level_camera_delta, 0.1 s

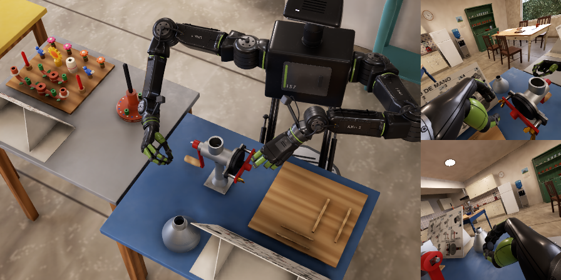R -204 1546 1099, 65 38 -66, -57 -32 -75, 15, tips 15 32 124, 24 60 125, 6 64 125, -10 43 56, -22 42 51. L 113 1401 989, -34 92 21, 73 12 67, 34, tips 15 -22 124, 24 -71 125, 6 -71 125, -10 -40 66, -21 -39 60. Base. Camera 2475, -3 80 60, 100 3 0

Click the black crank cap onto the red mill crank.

R526475539478481482486t504527489i497486495m499486494r500500500l501499500 L500500500500500500501t500500500m500500500l500500500 B500500500
